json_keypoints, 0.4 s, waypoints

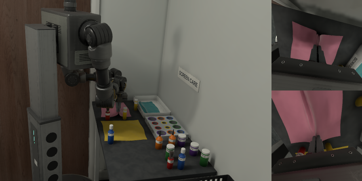R 396 3 43, 0 0 -100, 91 -42 0, 2. L 465 157 42, 0 0 -100, 91 -42 0, 3. Base. Camera -574 -1323 797, 60 72 -34, 78 -62 7
{"right": {"points": [396.0, 2.3, 162.7, 386.0, 7.2, 42.8, 406.1, -2.1, 42.7]}, "left": {"points": [465.8, 157.0, 162.4, 475.8, 152.7, 42.3, 455.1, 162.2, 42.4]}, "base": [0.0, 0.0, 0.000]}

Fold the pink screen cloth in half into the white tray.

{"right": {"points": [395.5, 2.4, 202.7, 386.6, 6.9, 82.7, 405.5, -1.8, 82.8]}, "left": {"points": [465.8, 157.1, 202.4, 474.9, 153.1, 82.3, 456.0, 161.8, 82.4]}, "base": [0.0, 0.0, 0.001]}
